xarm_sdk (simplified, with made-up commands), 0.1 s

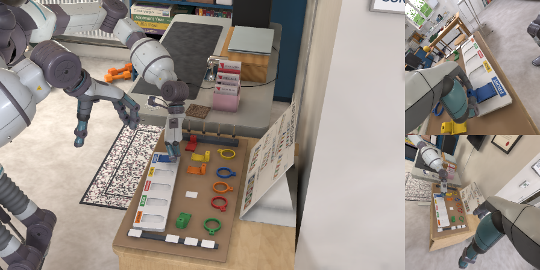R 477 -341 524, 0 0 -100, 72 70 0, 119, tips 21 -14 152, 30 130 154, 6 130 155. L 601 229 45, 12 5 -99, -5 100 5, 9, tips 25 -37 133, 26 -77 135, 9 -56 78. Camera 739 -1412 1230, -2 84 -55, 100 4 3
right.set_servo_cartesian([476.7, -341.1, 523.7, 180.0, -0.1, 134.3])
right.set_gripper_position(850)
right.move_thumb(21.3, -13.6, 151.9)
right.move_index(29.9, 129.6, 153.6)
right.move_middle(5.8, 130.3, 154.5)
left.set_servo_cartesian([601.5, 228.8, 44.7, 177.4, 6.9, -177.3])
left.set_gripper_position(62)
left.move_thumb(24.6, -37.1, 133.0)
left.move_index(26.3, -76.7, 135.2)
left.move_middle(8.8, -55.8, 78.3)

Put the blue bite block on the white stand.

right.set_servo_cartesian([476.5, -341.2, 523.7, 180.0, -0.1, 134.3])
right.move_thumb(21.2, -13.5, 151.9)
right.move_index(30.0, 129.5, 153.6)
right.move_middle(5.7, 130.2, 154.5)
left.set_servo_cartesian([599.9, 227.0, 43.7, 177.6, 6.4, -177.3])
left.set_gripper_position(0)
left.move_thumb(25.2, -43.0, 131.3)
left.move_index(27.4, -70.7, 132.3)
left.move_middle(8.8, -55.8, 78.2)
